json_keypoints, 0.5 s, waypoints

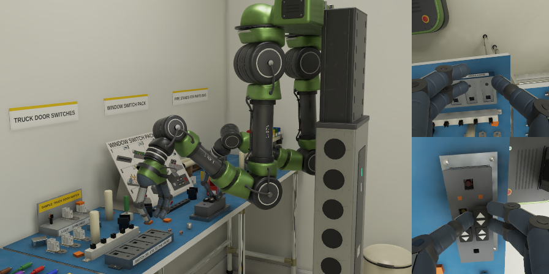R 350 -21 64, -3 0 -100, -100 -3 3, 14, tips 0 -15 145, 12 16 146, -12 15 146. L 277 495 151, 0 0 -100, 21 98 0, 26, tips 0 22 146, 12 -21 147, -12 -21 146. Base. Camera -397 1456 545, 46 -87 -16, -88 -47 -1
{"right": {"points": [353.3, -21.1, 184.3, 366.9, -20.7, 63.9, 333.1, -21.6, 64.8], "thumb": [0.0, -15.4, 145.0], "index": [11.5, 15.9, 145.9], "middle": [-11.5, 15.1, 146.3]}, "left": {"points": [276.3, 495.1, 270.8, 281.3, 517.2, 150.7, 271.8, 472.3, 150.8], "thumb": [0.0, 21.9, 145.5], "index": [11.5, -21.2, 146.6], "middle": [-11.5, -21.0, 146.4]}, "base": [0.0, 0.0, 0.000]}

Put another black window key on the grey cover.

{"right": {"points": [353.2, -20.0, 177.7, 360.2, -20.0, 57.5, 340.0, -20.6, 58.0], "thumb": [0.0, -8.9, 142.5], "index": [11.5, 10.8, 144.2], "middle": [-11.5, 9.6, 144.3]}, "left": {"points": [276.3, 495.4, 270.7, 281.4, 517.6, 150.6, 271.8, 472.2, 150.7], "thumb": [0.0, 22.1, 145.6], "index": [11.5, -21.5, 146.7], "middle": [-11.5, -21.3, 146.5]}}
